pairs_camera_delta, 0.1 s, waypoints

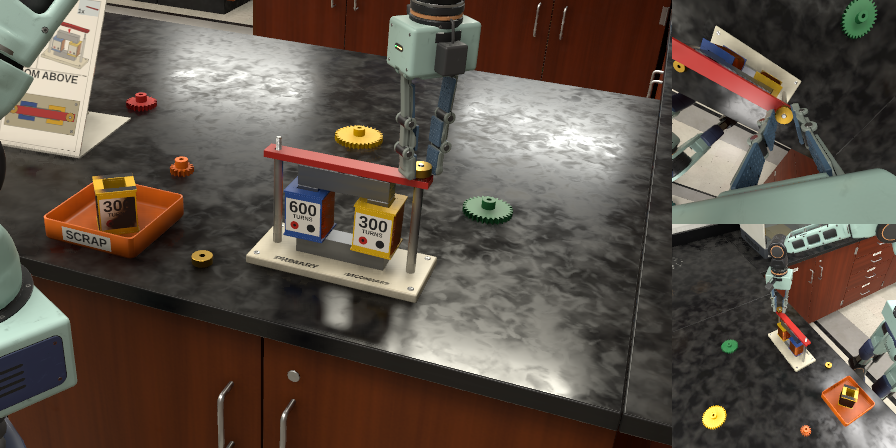R 110 -84 1120, -5 88 48, 90 -18 41, 27. Base. Camera 649, 5 -87 -48

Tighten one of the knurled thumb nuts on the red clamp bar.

position x=+1 y=+0 z=-1 rotation rx=-0.2 ry=+0.7 rz=+0.1 grip=+18
